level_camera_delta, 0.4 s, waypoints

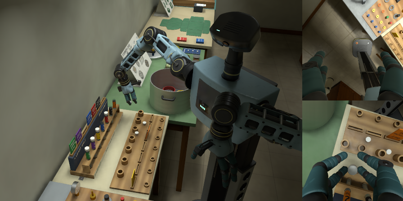R -93 1033 1410, 29 96 3, 10 0 -100, 19, tips 19 -18 131, 19 18 131, -19 18 131, -19 -18 132. L 201 664 578, 0 100 0, -59 0 81, 112, tips 19 66 131, 19 -66 131, -19 -66 131, -19 66 131. Base. Camera 1189, 1 59 81, 100 -2 0

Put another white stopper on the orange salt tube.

R414446508500500500499t500500500i500500500m500498499r500502500 L500500500500500500500 B500500500
